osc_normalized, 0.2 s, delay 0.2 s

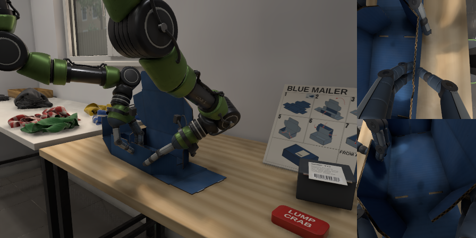R 463 -60 36, 5 68 -73, 100 -9 -2, 126, tips 0 -92 134, 12 93 134, -12 94 136. L 390 35 61, 14 -35 -92, -98 6 -17, 0, tips 0 8 144, 12 -9 147, -12 -7 146. Base. Camera -72 -619 330, 70 68 -21, 70 -72 1

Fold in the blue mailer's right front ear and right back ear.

[0.000, 0.000, 0.000, 0.000, 0.000, 0.000, -1.00, 0.000, 0.000, 0.000, 0.000, 0.000, 0.000, 0.000, 0.000, 0.000, -0.005, -0.002, 0.069, -0.004, -0.062, 0.000, 0.64, 0.000, 0.075, 0.006, 0.000, -0.074, -0.003, 0.000, -0.076, 0.000, 0.000, 0.000, 0.000]
